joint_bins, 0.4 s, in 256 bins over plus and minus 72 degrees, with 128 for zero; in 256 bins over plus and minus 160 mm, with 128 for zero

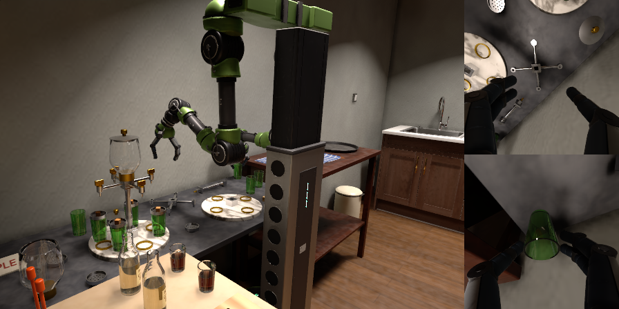R joints 3 -2 92 -44 -87 -64, 496 -335 88, 32 -12 -94, 35 94 0, 55, tips 0 -35 145, 12 37 146, -12 37 146. L joints -2 -12 133 -23 -87 -148, 413 251 256, 0 0 -100, 82 58 0, 79, tips 0 49 146, 12 -47 147, -12 -47 147. Torso joints 770. Base. Camera -770 1061 608, 67 -71 -23, -72 -69 2

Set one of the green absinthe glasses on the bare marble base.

128 128 127 128 129 128 129 128 126 129 128 130 128 128 130 128 128 128 128 128 128 128 160 128 128 128 128 128 128 128 128 128 128 128 128 128
